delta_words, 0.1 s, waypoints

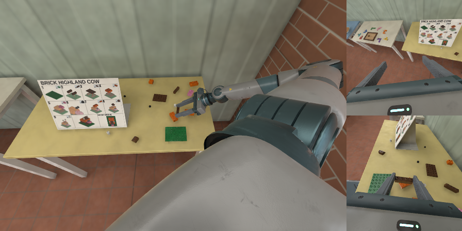R 29 676 508, -78 61 9, 11 0 99, 62. L -570 186 -44, -44 73 52, 86 18 47, 128. Base. Head -43 55. Camera 780, 0 82 57, 100 0 0

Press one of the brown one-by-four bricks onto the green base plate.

R right 12 down 28 near 94 ccw 7 close 10 L right 0 B500500501 E501500
